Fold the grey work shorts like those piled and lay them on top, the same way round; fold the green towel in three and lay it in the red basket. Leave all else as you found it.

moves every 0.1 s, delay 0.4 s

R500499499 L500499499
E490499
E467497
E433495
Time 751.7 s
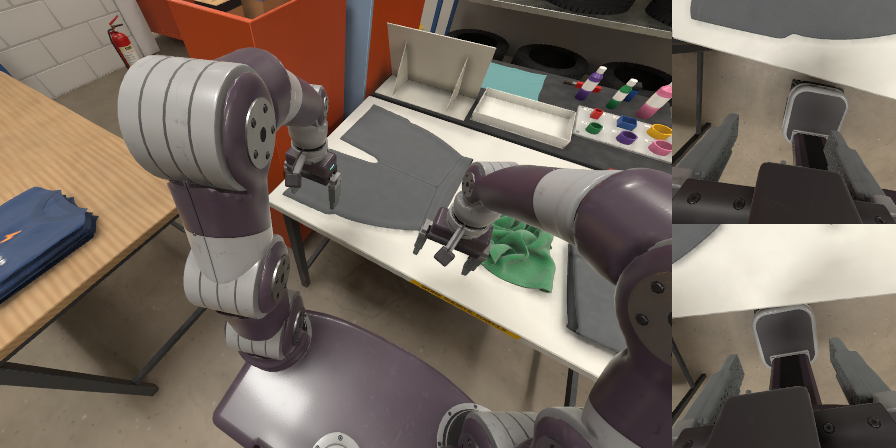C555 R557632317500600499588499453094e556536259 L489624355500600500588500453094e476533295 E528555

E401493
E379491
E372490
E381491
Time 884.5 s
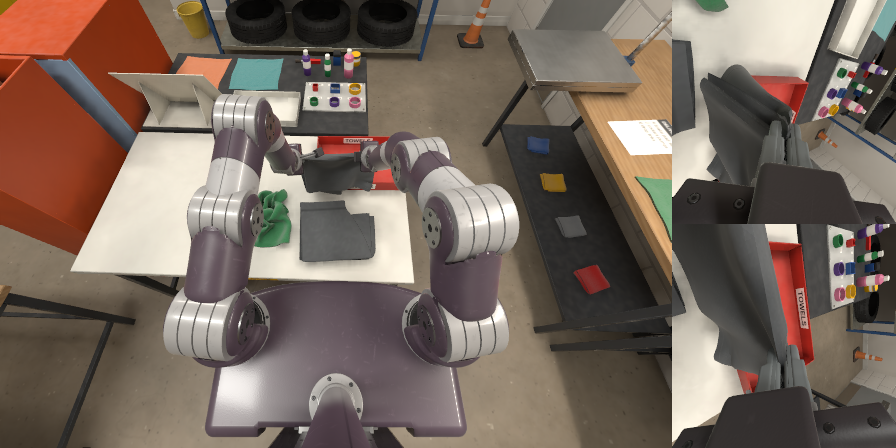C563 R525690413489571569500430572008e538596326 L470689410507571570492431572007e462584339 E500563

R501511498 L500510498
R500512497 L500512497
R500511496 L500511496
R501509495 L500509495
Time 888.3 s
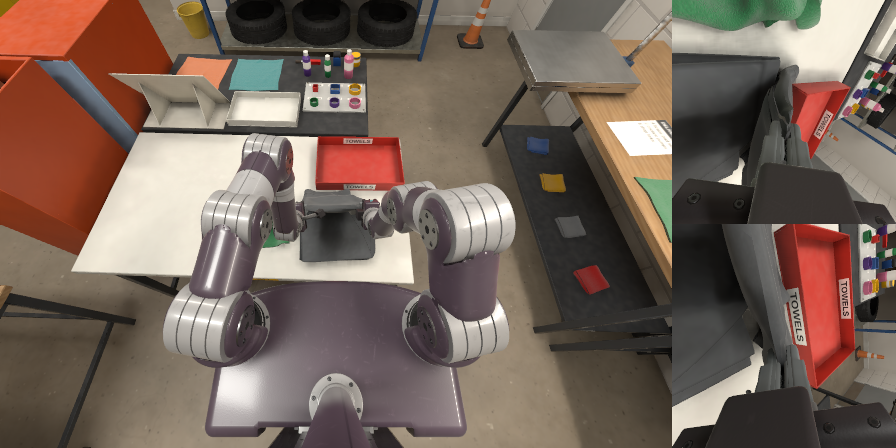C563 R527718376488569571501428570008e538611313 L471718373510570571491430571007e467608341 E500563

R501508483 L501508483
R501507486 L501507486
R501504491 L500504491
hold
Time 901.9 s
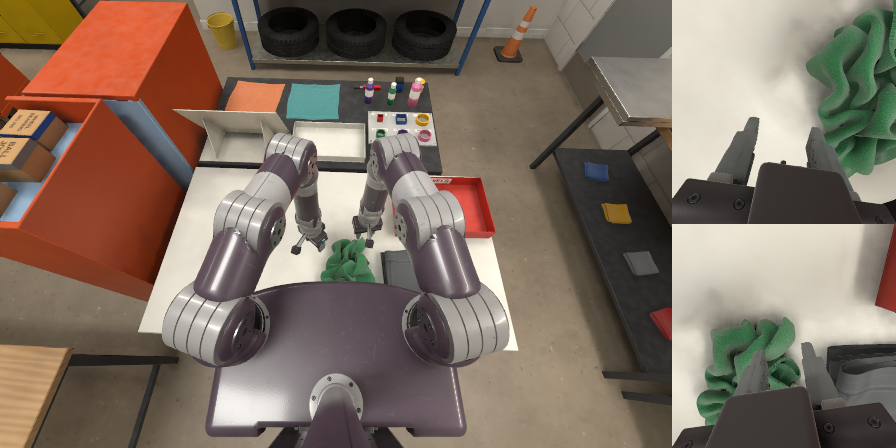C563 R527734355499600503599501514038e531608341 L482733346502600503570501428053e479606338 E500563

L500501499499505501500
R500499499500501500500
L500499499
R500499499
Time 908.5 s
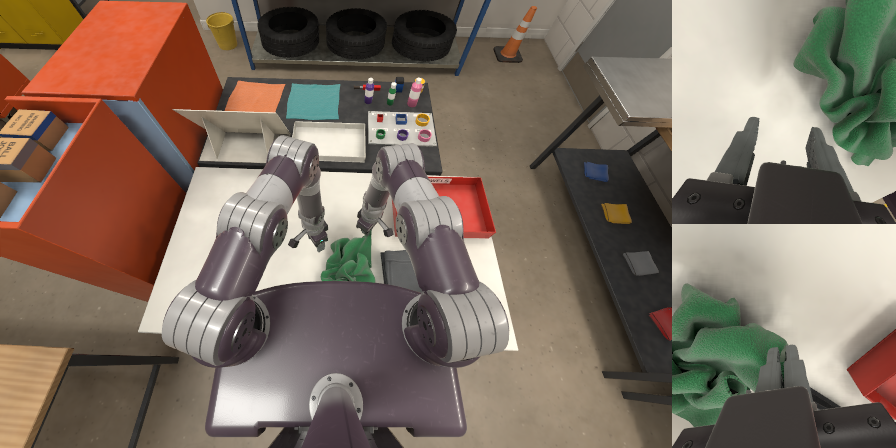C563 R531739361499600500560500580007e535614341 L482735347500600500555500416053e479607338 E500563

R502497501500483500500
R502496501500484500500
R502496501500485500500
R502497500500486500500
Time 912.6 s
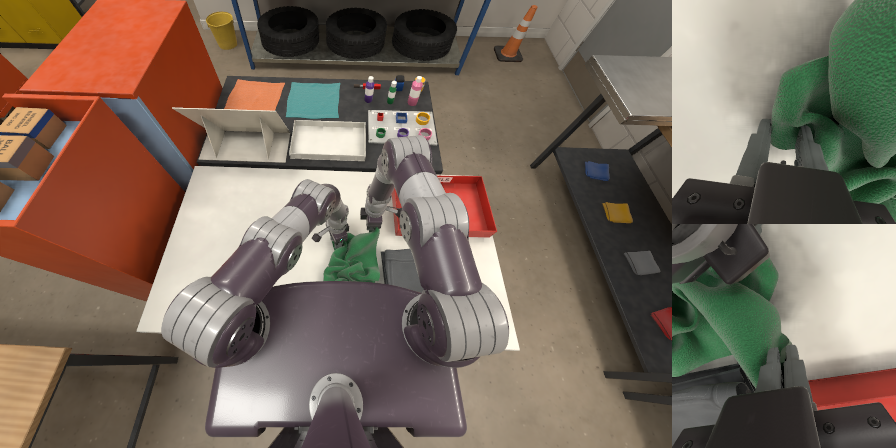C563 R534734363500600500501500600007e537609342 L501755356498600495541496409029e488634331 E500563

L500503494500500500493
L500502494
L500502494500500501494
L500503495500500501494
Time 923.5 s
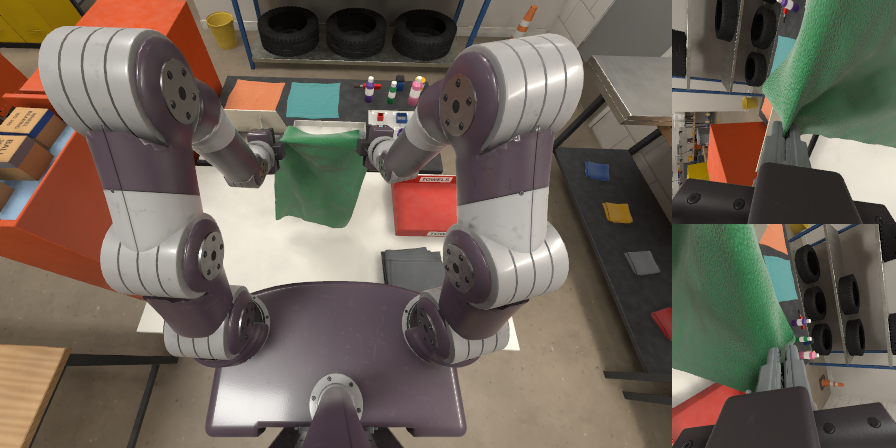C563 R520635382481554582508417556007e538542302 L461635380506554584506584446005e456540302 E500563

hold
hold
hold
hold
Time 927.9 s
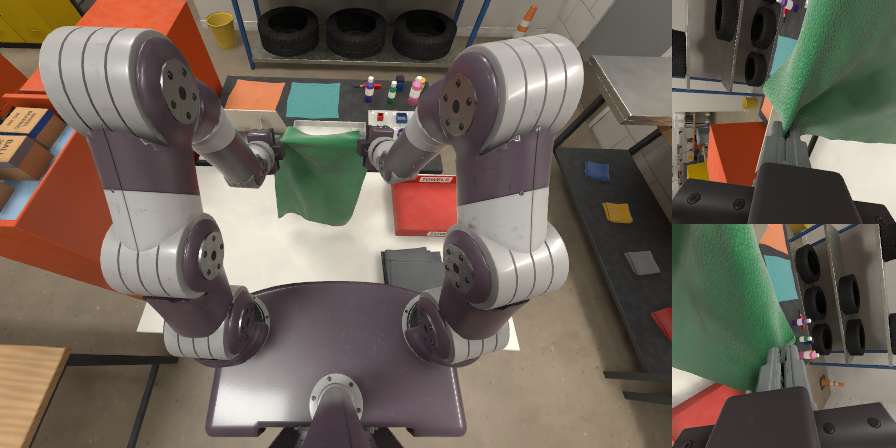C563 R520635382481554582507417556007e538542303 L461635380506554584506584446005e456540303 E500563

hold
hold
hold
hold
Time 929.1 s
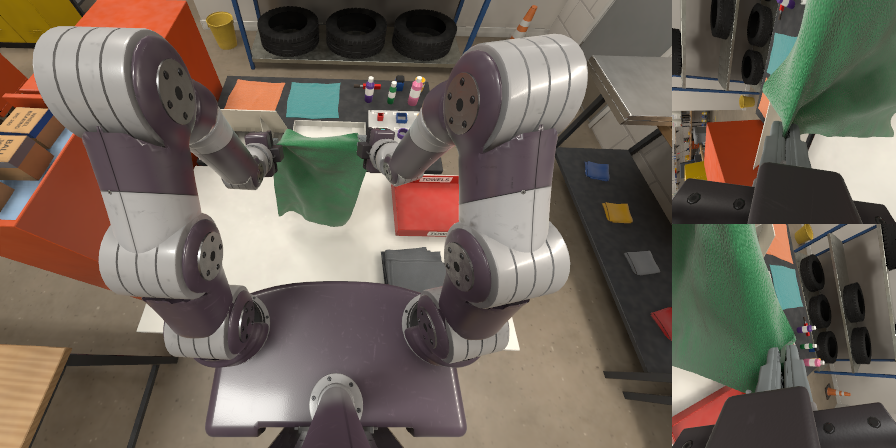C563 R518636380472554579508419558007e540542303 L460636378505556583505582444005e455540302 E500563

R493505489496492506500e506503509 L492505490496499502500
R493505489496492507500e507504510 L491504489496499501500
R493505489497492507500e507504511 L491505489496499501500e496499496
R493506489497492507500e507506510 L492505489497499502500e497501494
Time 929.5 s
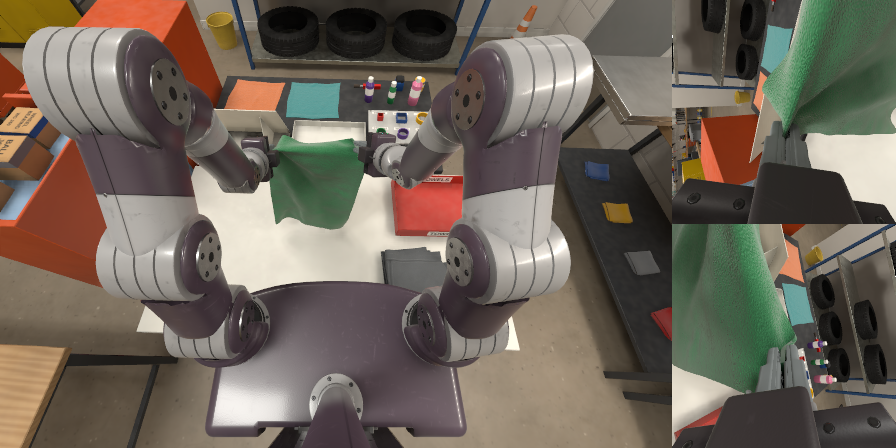C563 R515638376459555573508422562007e543543305 L456638374502560580504580440005e454539301 E500563

R493505489497492507500e507506509 L492504489496499502500e498499494
R493505489497492507500e507506510 L492504489496500502500e497500496
R494505490497492506500e506507510 L492505490496500502500e497501497
R494504491497493506500e506507509 L492505491497499502500
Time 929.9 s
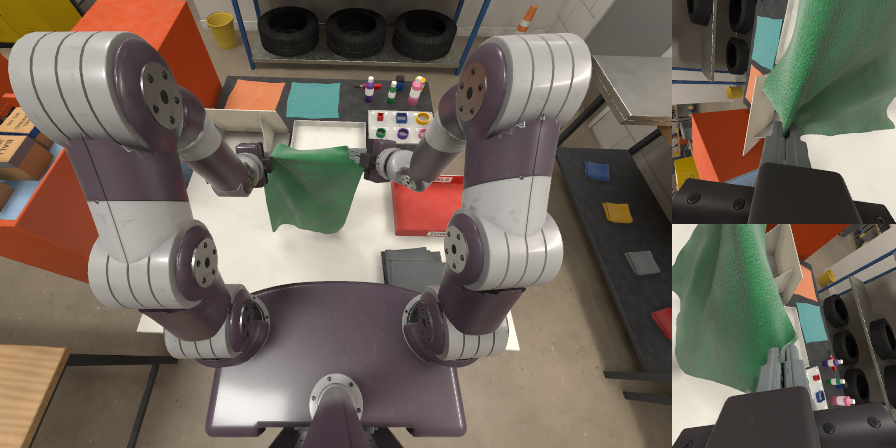C563 R512641372446553565508426567007e545545309 L453641370500564577503577436005e453539299 E500563

R494503491497494506500e505507509 L493503492497499502500
R495504491497494505500e504506509 L494503492497499501500
R496503492498495505500e504506508 L495503492497499501500
R496502493498496504500e503506506 L496502493
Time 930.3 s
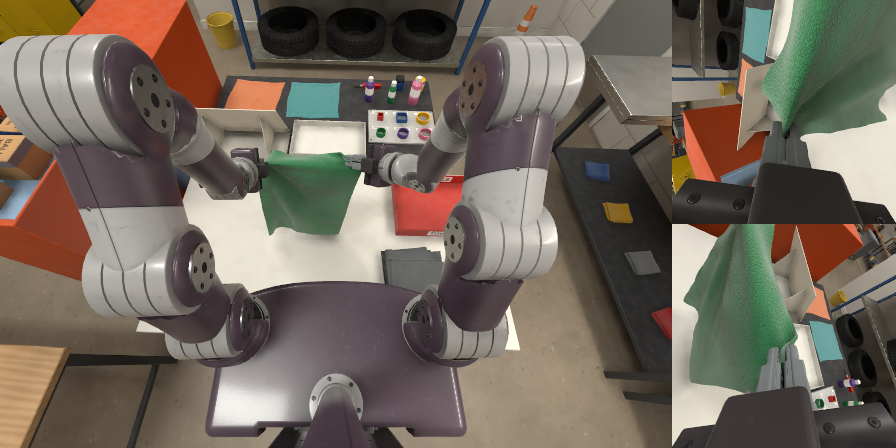C563 R509643368434550556507430571007e548548313 L449643366498568574501574432005e452539297 E500563

Re502503503 L497500495499500501500
Re501500502 Le500501496
hold
hold
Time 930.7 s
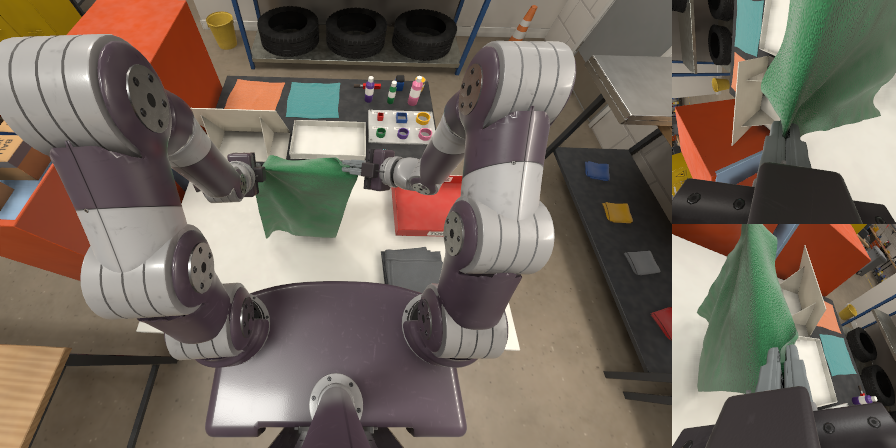C563 R507644365427547549507433574007e549551316 L447644364496570571501571430005e451538297 E500563

hold
hold
hold
hold
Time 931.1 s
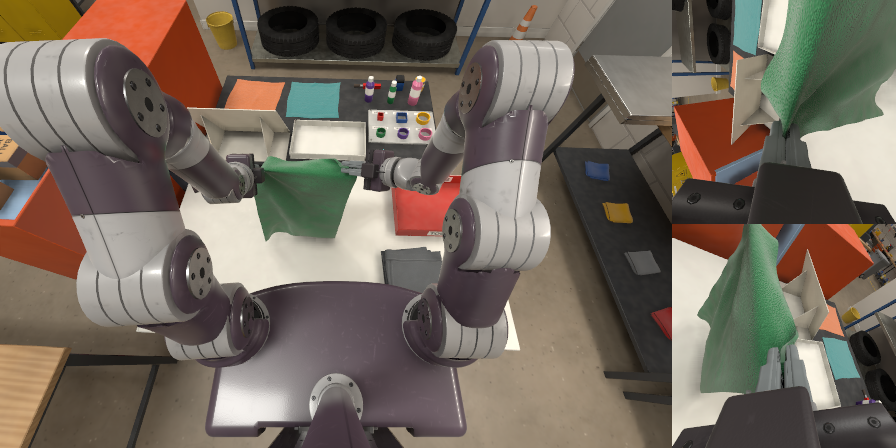C563 R507644365427547549507434575007e549550317 L447644363496570571501571430005e451539296 E500563

hold
hold
hold
hold
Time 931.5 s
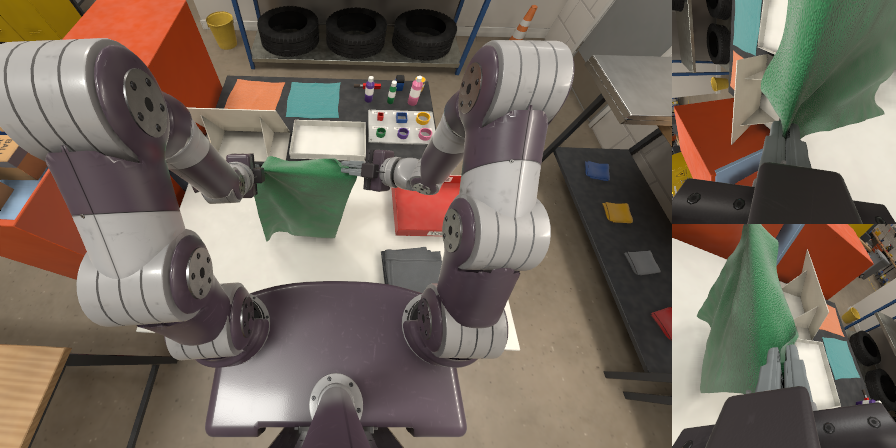C563 R507644365427547549507434575007e549551317 L447644363496570571501571429005e451539296 E500563

hold
hold
hold
hold
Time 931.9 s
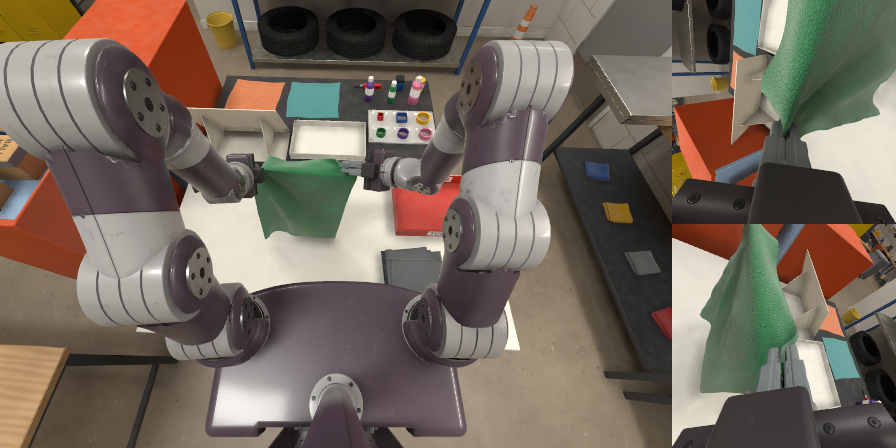C563 R507644365427547549507434575007e549550317 L447644363496570571501571429005e451539296 E500563

hold
hold
hold
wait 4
R500501500 L500505500
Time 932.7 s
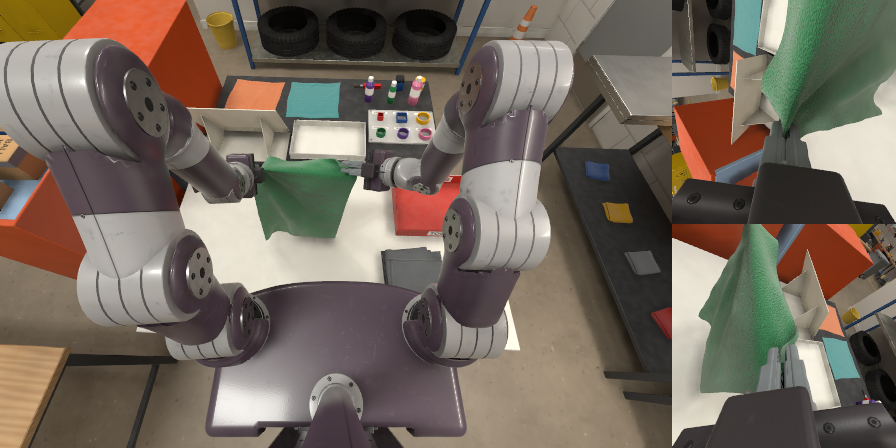C563 R507644365427547549507434575007e549551317 L447644363496570571501571429005e451539296 E500563

R500503502 L500510502
R500505505 L500513504501500500500
R499505506501500500500 L500514505
R499505507 L501515506501500500500
R500506508 L501515507502500500500
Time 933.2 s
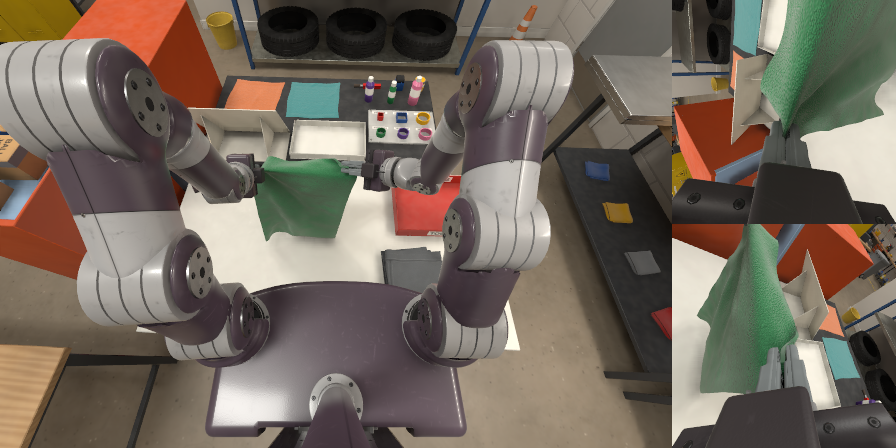C563 R507645366427547549507434574007e549551318 L447646364496571571501571429005e451540299 E500563

R500508510501501500500 L500515508502500500500
R500509512502501500500 L500516510502500500500
R499510515 L500516514503500500500
R499512518502501499500 L499516517503500500500
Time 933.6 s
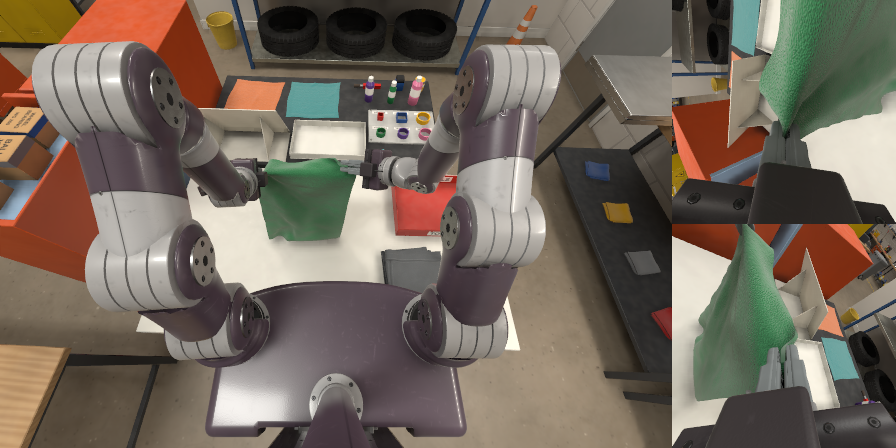C563 R506647369427547549507433574007e549554321 L447653366496570572501572430005e451546307 E500563

R500514521503501499500 L499515520503500500500
R500515524503501499500 L499515522504500500500
R500516526503501500500 L500515524505501500500
R500516528504501500500 L499514527505501500500
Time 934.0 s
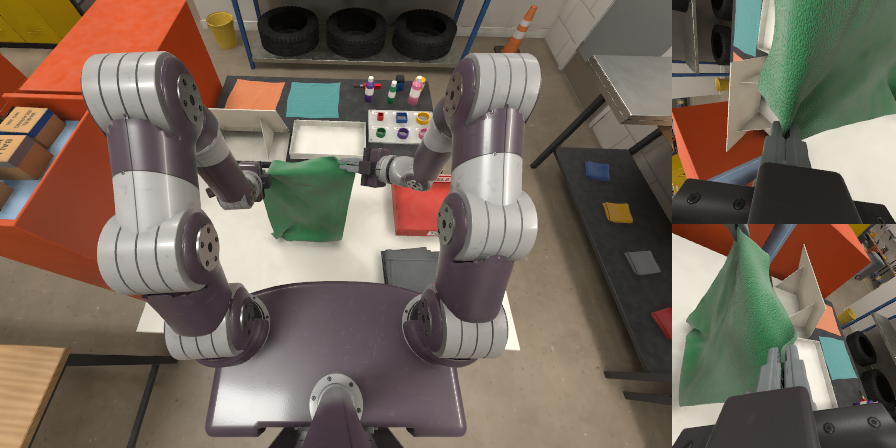C563 R506652375427546551507432573007e548560326 L447660372496567574501574433005e450554316 E500563

R500516529504501499500 L499514528505500501500
R499516530504501499500 L499513528506500501500
R500515529504501500500 L499513528506500500500
R500514528504502500500 L499513527505500500500
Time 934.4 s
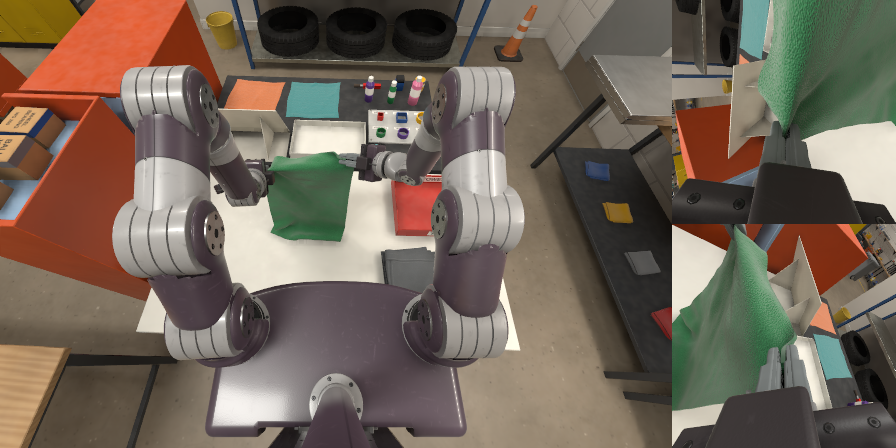C563 R506659386428544553507429570007e548570332 L447667383496563578501578437005e449564324 E500563

R500513527504502500500 L499512526505500500500
R500513527504501500500 L499512525506500500500
R500512526505501500500 L499512525506500500500
R500511526505501499500 L499511525505500501500
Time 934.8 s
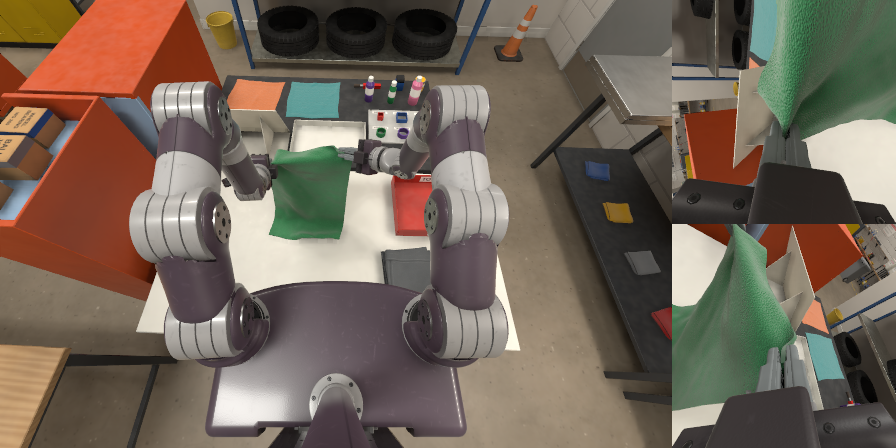C563 R505667399428541556508425565007e547581337 L446674395496557582501582443005e449574331 E500563

R500511525504501499500 L499510525505500501500
R501510525504502500500 L500509524505500500500
R501509524504502500500 L500509523505500500500
R500509522504501500500 L499508522505500500500
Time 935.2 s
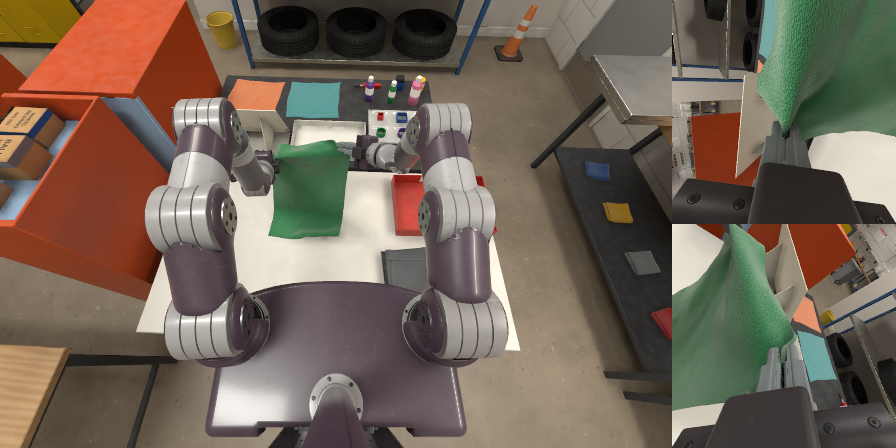C563 R505673411429538559508421561007e547593341 L446680406496551586500586449005e449585336 E500563

R500507521504501500500 L499507521505500500500
R500507520504501500500 L499506519504500500500
R500506519504501500500 L499505518504500500500
R500505517503501500500 L499505516504500500500
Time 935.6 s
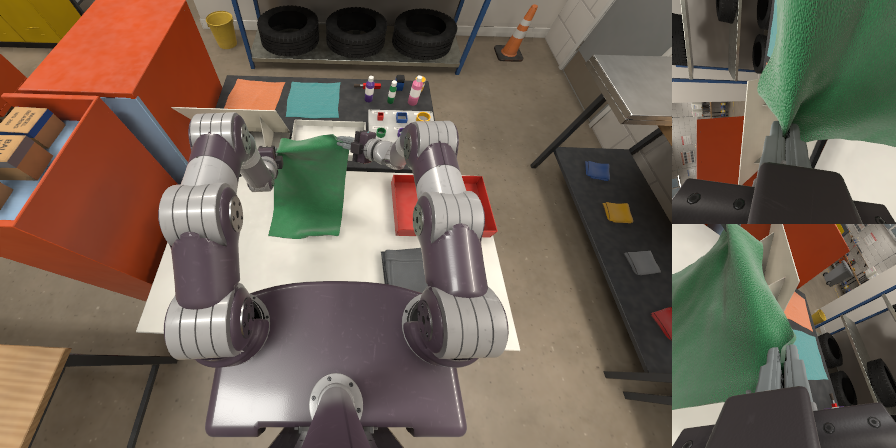C563 R505678422429535561508418557007e547605343 L446685417496545589500589454005e449595339 E500563

R501504515503501501500 L499503515504500500500
R501503513503501501500 L499503512
R501501507 L499501507502500501500
L500499501
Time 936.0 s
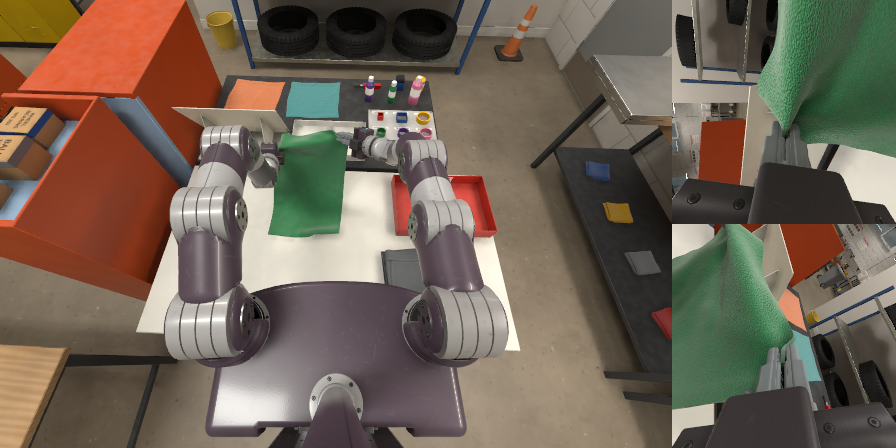C563 R504682431430532563508415552007e546618342 L446689425496541591500591459005e449604340 E500563

hold
L500498498
hold
hold
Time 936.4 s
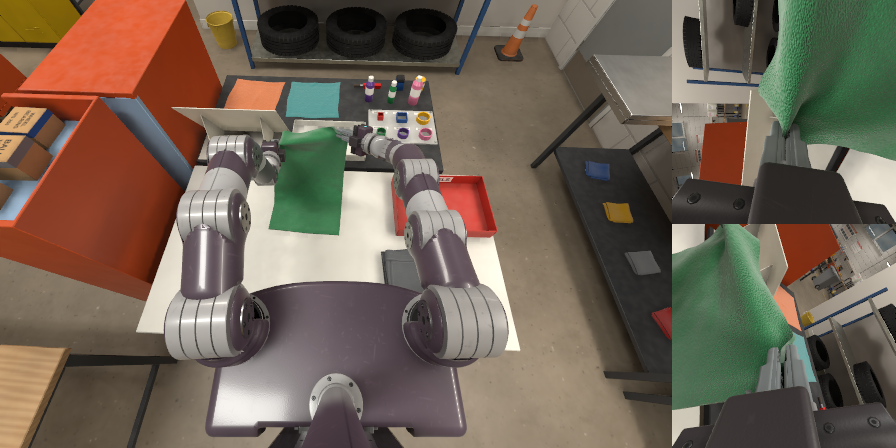C563 R504684436430530564509414550007e546626341 L445691430496538592499593462005e449608341 E500563

R501498497
hold
hold
hold
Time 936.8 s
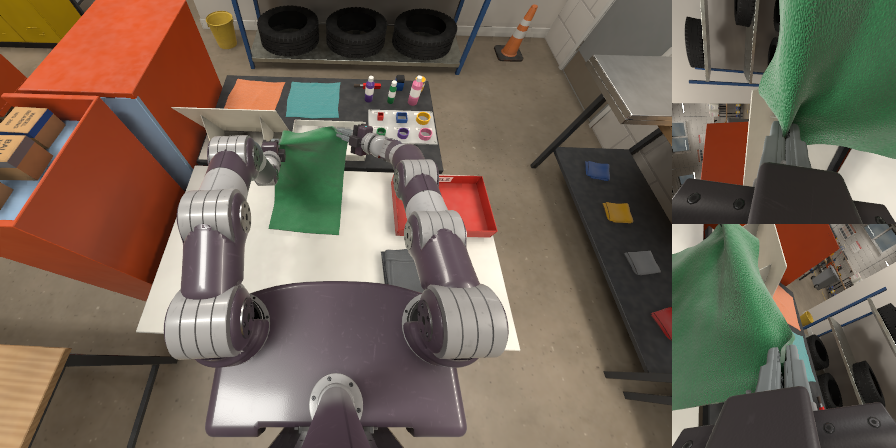C563 R504684436430530565509414550007e546626341 L445690430496538593499593462005e449608341 E500563

hold
hold
hold
hold
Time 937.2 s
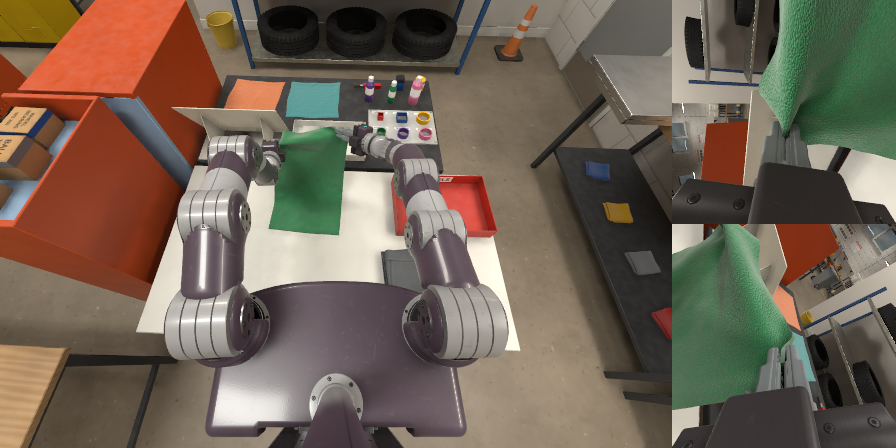C563 R505684436430530565509414550007e546626341 L445690430496538593499593462005e449608341 E500563

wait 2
R500498491500502498500 L499498493499501499500
R499498485499503497500 L499498487498502499500
R497498481498504497500 L498498484497502500500
R497499479497504496500 L498499483497503500500
R498499478497504496500 L498498482497503500500
R498500477497505496500 L498498482496504500500
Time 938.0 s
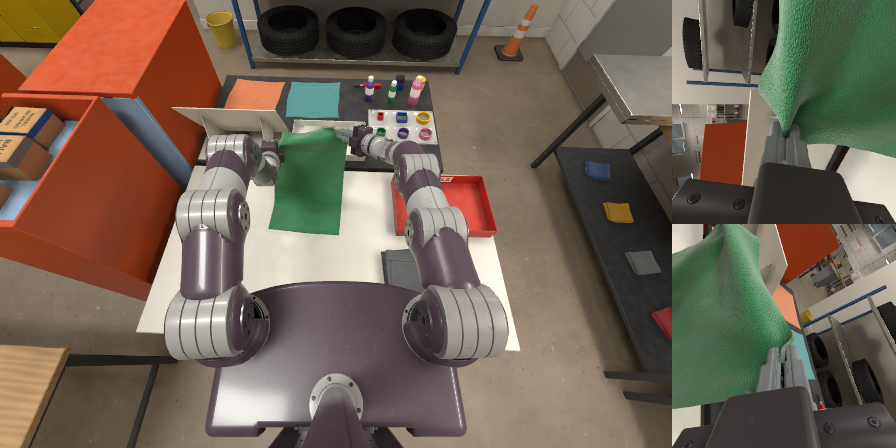C563 R504683433432532566509414550007e545619342 L445690428498540592500592460005e448606340 E500563

R497500476496505495500 L498499481495504500500
R497500476496506494500 L497500479495504499500
R497499476496506495500 L497499478495504499500
R498500475496506495500 L497499478495504500500
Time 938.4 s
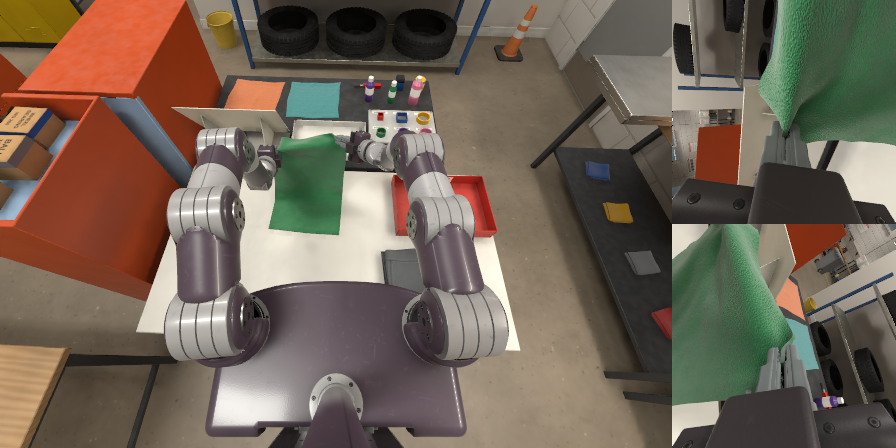C563 R503683425438538569508416553007e542606342 L444690421502544590498590456005e446600339 E500563

R498501475496504495500 L498500479495504500500
R499502476496503497500 L498501479495503500500
R498505477496502499500 L498505479495501501500
R499509478496501499500 L498509479495500501500
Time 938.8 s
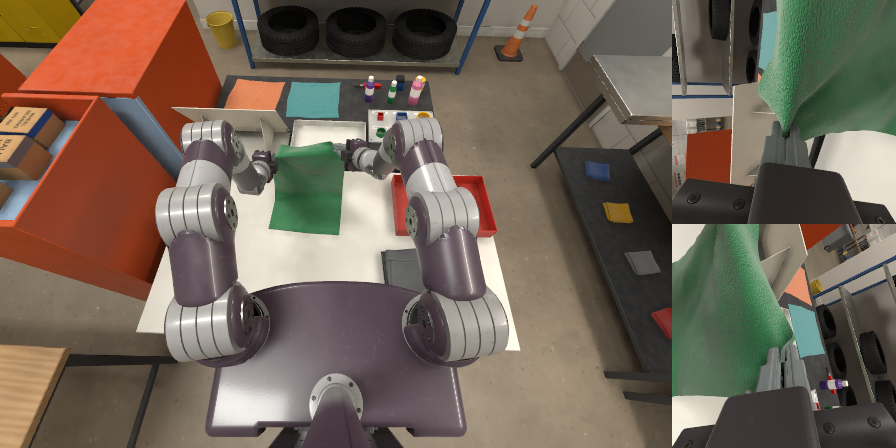C563 R502683415448546572506418557007e537595340 L443690412507551586496586449005e443595338 E500563

R499512478495501500500 L498512480495500500500
R498514478495501500500 L498514480496500500500
R498514479496500500500 L498514480496500501500
R499514480496500500500 L498513481496500501500
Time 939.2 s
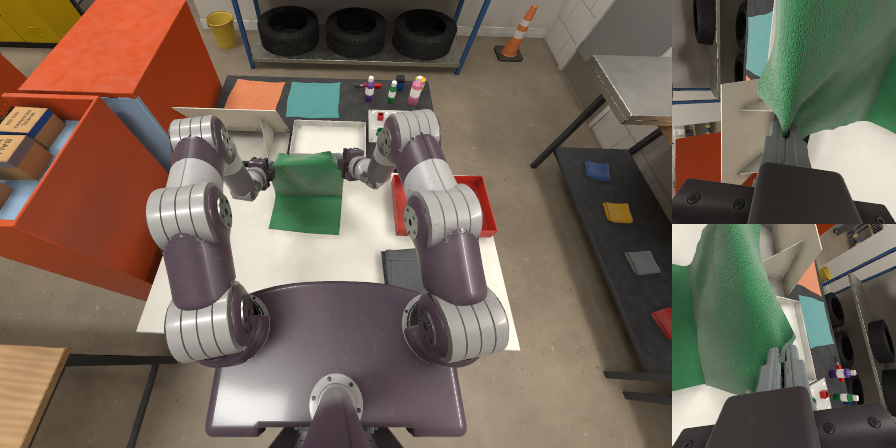C563 R501686405452552570506422562007e534591338 L442693404509557582494582444005e440592336 E500563

R500514480496500500500 L499514481495500501500
R499514481496500500500 L499514481496500500500
R499514481496500500500 L498514481496500500500
R499514482496501500500 L498514482496500501500
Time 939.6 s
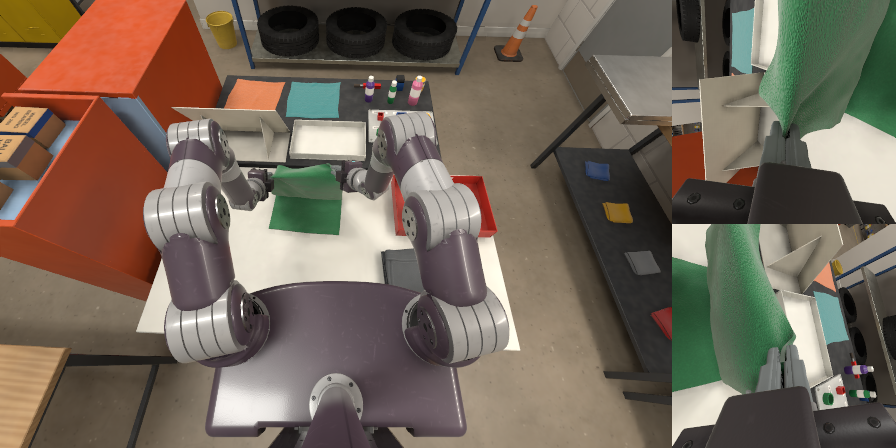C563 R500692397452556567507426567007e532593338 L441699396508561578494579439005e439594336 E500563

R499514483496501500500 L499514483496500501500
R500514483496500500500 L499514484497500500500
R500514484496500500500 L499514484497500500500
R499514485497500500500 L499513485497500501500
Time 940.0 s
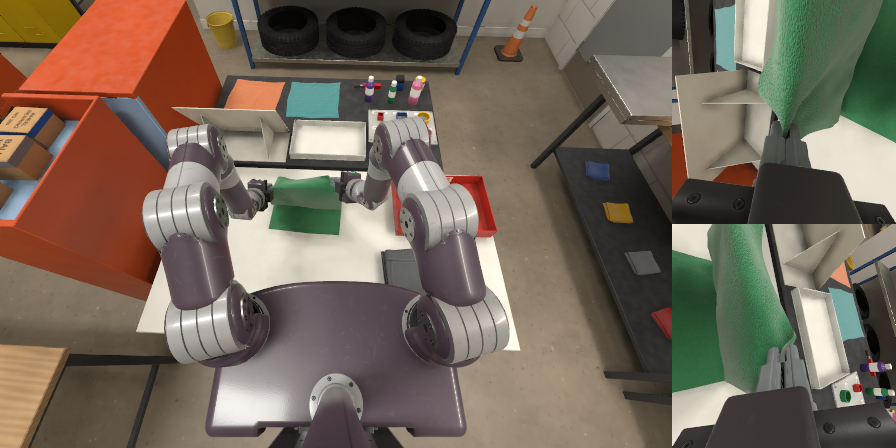C563 R499698389452560564507430571007e530595338 L440705388508566575493575434005e437597336 E500563

R499513486497500500500 L499513486497500501500
R500513487497500500500 L499513487497500500500
R500512489497500500500 L499512489497500500500
R500511490497500500500 L500510490497500500500
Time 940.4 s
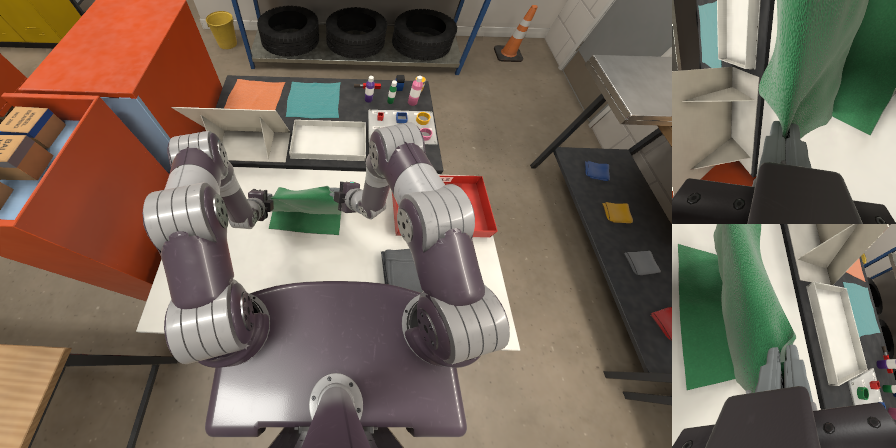C563 R499705383452563561507434575007e529599338 L440712382508569572493572431005e436602336 E500563

R501510491e497508503 L500510490
R501508492498501500500e498506503 L500508491498500501500
R501505495e499504501 L500504495
R501501498500500500500e500502500 L501501497
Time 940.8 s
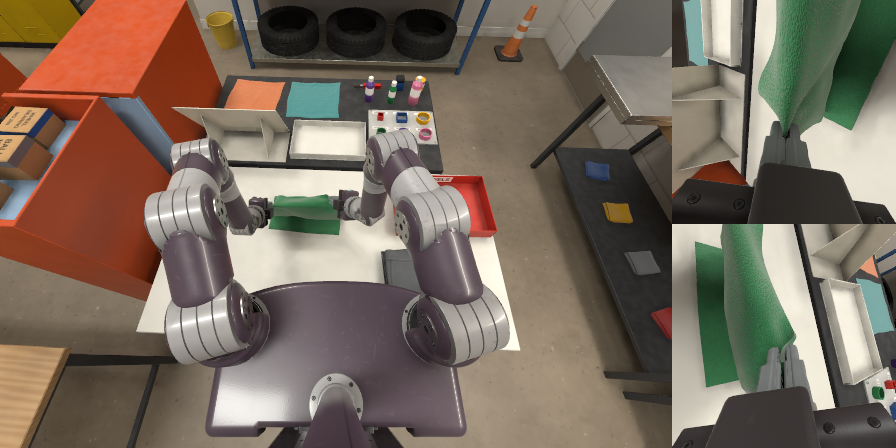C563 R498710378452566558507437578007e528603338 L439717377508572569493569428005e435605335 E500563

Re501500500
R501498499
hold
hold
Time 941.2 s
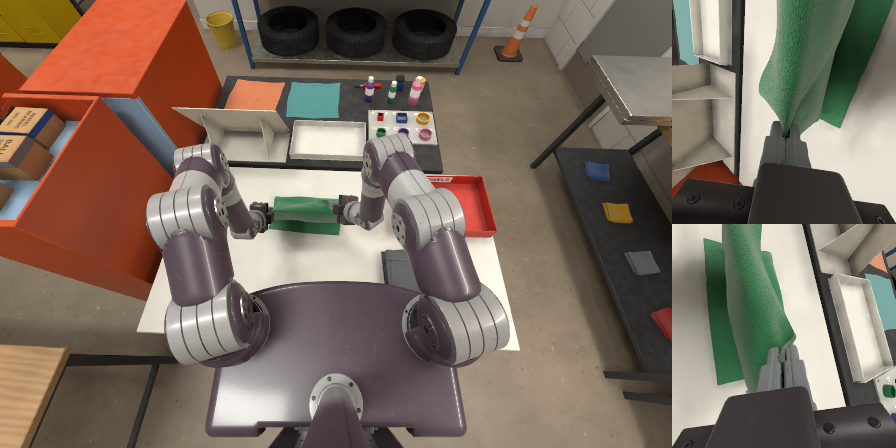C563 R498713376452567557508439579007e527605338 L439720375507573568492568427005e435608335 E500563

hold
hold
R501500500
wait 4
R501503495499500500500 L500503495
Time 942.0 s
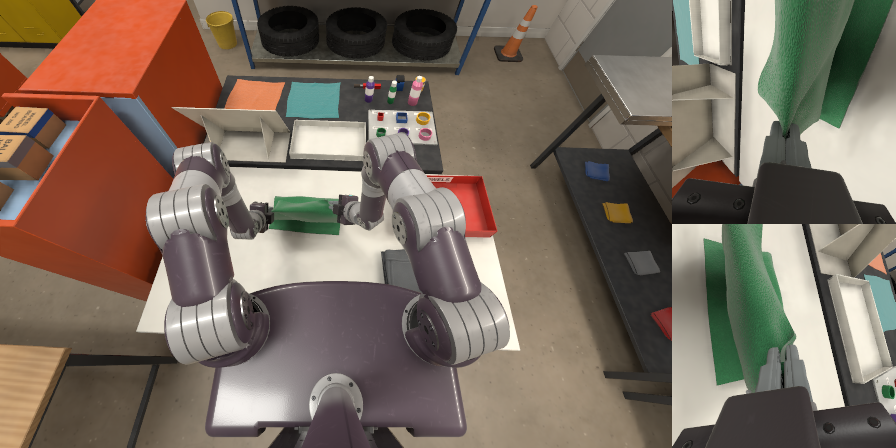C563 R498713377452567557508438578007e527605338 L439720375507573568492568427005e435607335 E500563

R500507490498500500500 L499507491499500500500
R500510487498500500500 L499509488
R499511486498500500500 L499510487499500500500
R499513484497500500500 L499512485498500500500
R500514483496501499500 L498513484e495512500
R500515482496501499500 L498513484498500501500
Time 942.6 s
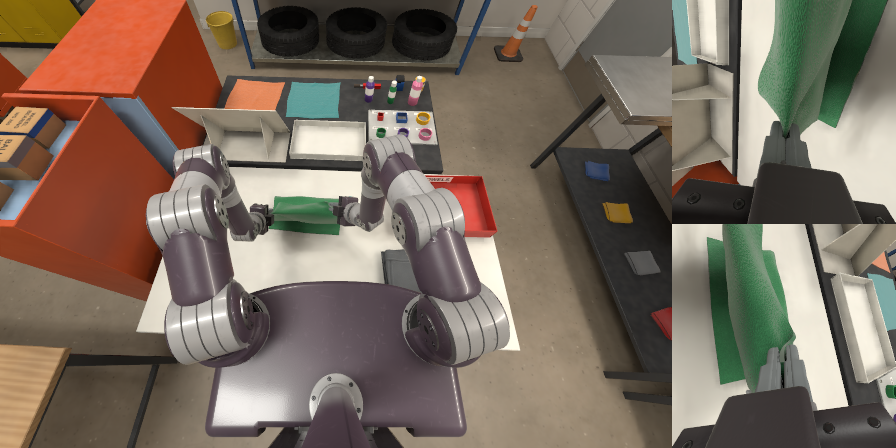C563 R498715374452568556508440580007e527607338 L439722373508573567492568427005e434610335 E500563

R499516480496500500500 L499513484
R499517480496500500500 L499514484498500500500
R499517479496500500500 L499515483498500500500
R499517478496500500500 L498515483498500500500
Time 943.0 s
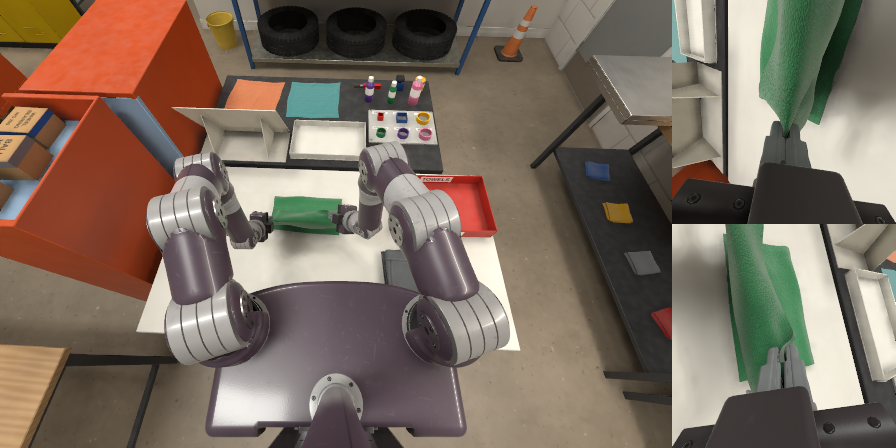C563 R497721368453571553508444582007e524611337 L438727367508575566492566426005e431615334 E500563

R499517478496500500500 L498515484498500500500
R499518477495500500500 L499514484497500501500
R499518477495501500500 L499514484
R499518477494501500500 L498514485498499500500
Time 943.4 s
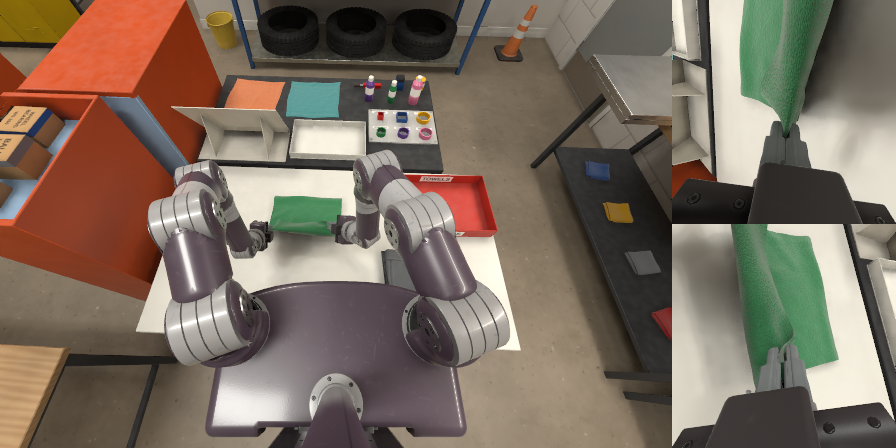C563 R496728360453573549508449585007e522617336 L437733360508576564492565424005e429621332 E500563

R499518477494500500500 L499514485497500500500
R498517477494500500500 L499513486
R499516477494500500500 L499512488498500501500
R499515479494500500500 L499511488
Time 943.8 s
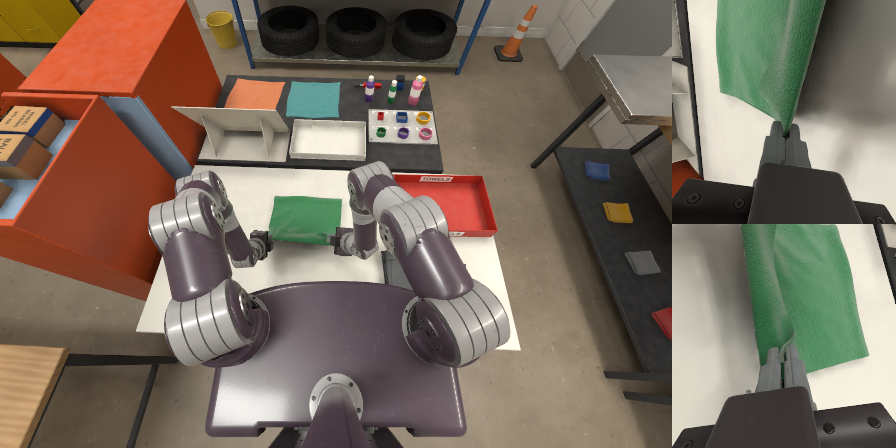C563 R496736350453577544509455589007e519624333 L437740354507578562492562422005e427627330 E500563

R499514480494500500500 L499510490498500500500
R500512483495500500500 L499509491
R500510485496500500500 L500507492
R500509485497500500500 L500506492
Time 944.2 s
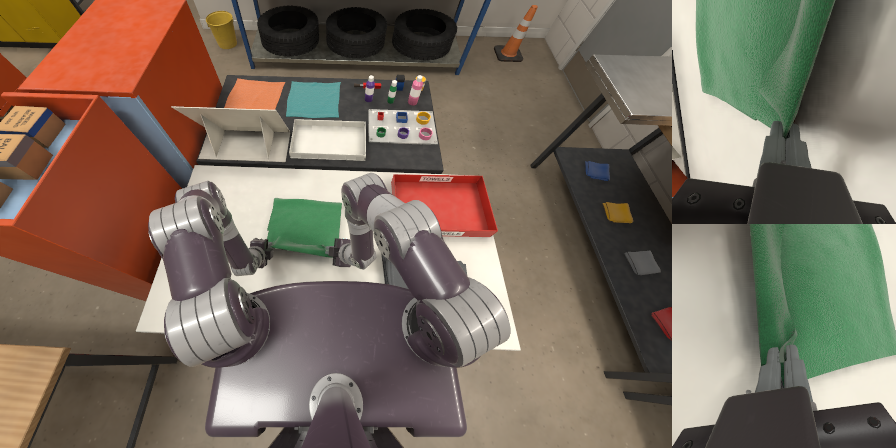C563 R495744341453580537509463592007e516630330 L436746349507580560492560420005e426632327 E500563

R500508487497500500500 L500505493
R500506489 L500505494
R501505490498500500500 L500504495
R501505493
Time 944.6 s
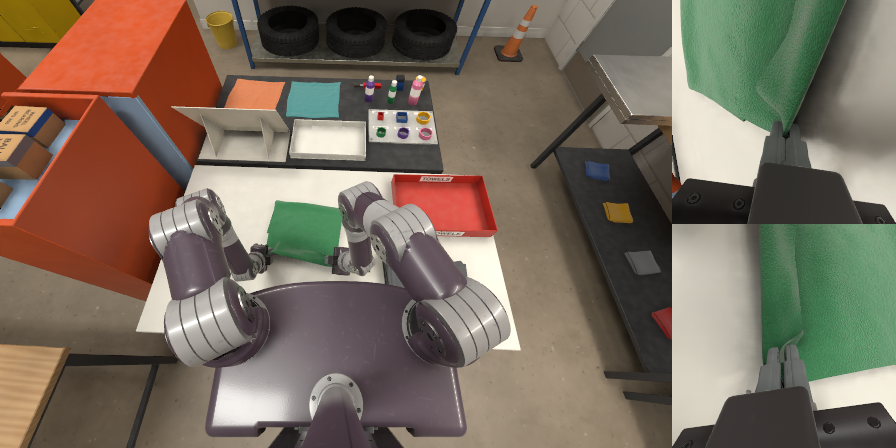C563 R494749334453583532509469595007e515634328 L436750345507581559492559420005e424636325 E500563

R502505495498500500500
hold
hold
R502503498499499499505 L501499500499500501510
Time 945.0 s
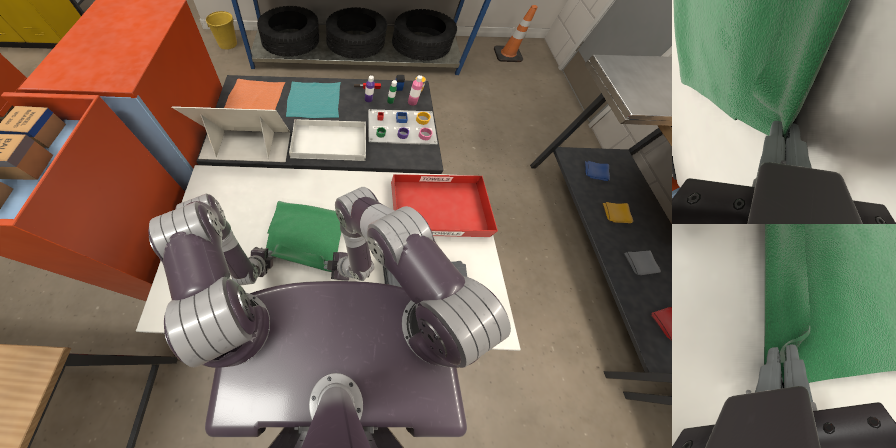C563 R493751331453583530510471595007e514635327 L435752344507580559492560420006e423638324 E500563

R502501499499499499511 L501498501499500501512
R502500501 L501497503
R501500502499500499509 L501496503500500500509
R501498503 L501495503500500500500
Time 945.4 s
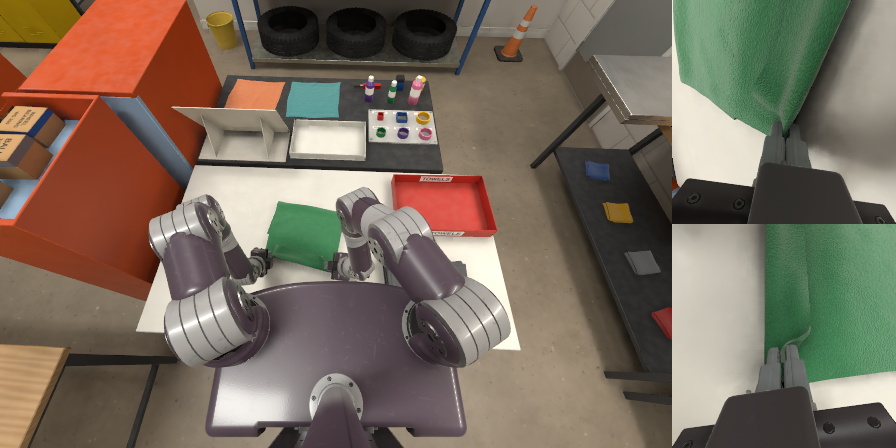C563 R493751331452583530510472595007e514635328 L435752344507580559492560420008e423638325 E500563

R501498502 L501496502
R501498502
L502498500
hold
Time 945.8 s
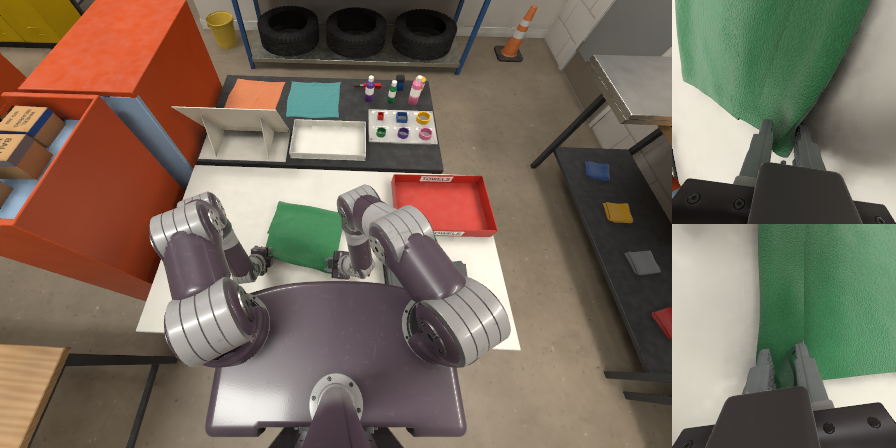C563 R493750332453583528509473596026e515634328 L435751345507581559492559420026e424636326 E500563

hold
R503497498 L500496496
R505494497 L500493493
R506492496 L500492492
